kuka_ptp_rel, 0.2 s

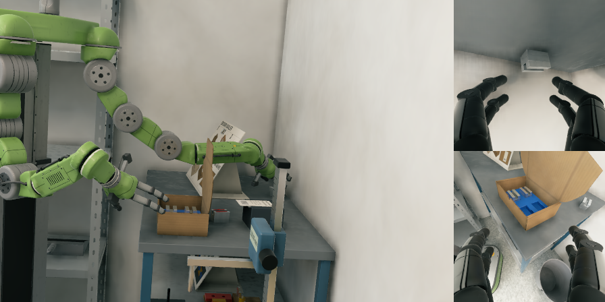R joints 9 -16 41 92 111 -137 64, 446 -46 114, 9 82 -57, 99 -1 13, 126, tips 18 -74 147, 18 74 147, -18 74 147, -18 -74 147. L joints 40 36 10 50 -27 -62 -30, 535 767 80, 13 84 -52, -96 25 15, 74, tips 18 45 146, 18 -45 147, -18 -45 146, -18 45 147. Torso joints 723. Base. Camera 1371 -1410 537, -44 89 -15, 89 45 8

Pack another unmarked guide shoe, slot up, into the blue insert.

L: PTP_REL {A1 1.62, A2 2.86, A3 -1.74, A4 -3.27, A5 -1.12, A6 3.21, A7 -0.57}
L: GRIP(73.6)
